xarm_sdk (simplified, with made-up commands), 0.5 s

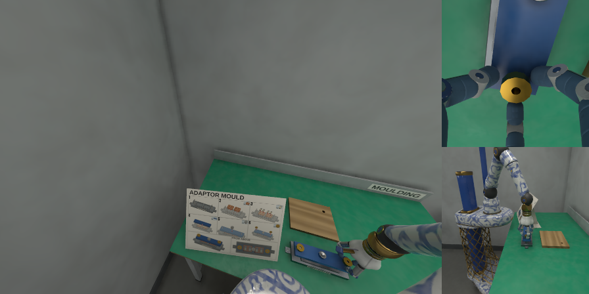R 405 -179 79, 1 0 -100, 99 -12 0, 35, tips 0 -26 147, 22 13 146, -22 12 147. Base. Camera 16 192 812, 68 37 -63, 48 -88 0
arm.set_servo_cartesian([405.1, -179.5, 78.8, 179.7, -0.3, 82.9])
arm.set_gripper_position(209)
arm.move_thumb(0.0, -25.9, 146.6)
arm.move_index(21.9, 12.8, 146.3)
arm.move_middle(-22.0, 12.3, 146.6)
base.move(0.0, 0.0, 0.0)

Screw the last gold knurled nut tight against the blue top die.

arm.set_servo_cartesian([405.4, -179.9, 79.0, 179.9, 0.1, 151.3])
arm.set_gripper_position(210)
arm.move_thumb(0.0, -25.7, 146.6)
arm.move_index(22.3, 12.3, 146.3)
arm.move_middle(-22.0, 12.4, 146.5)
base.move(0.0, -0.1, 0.0)
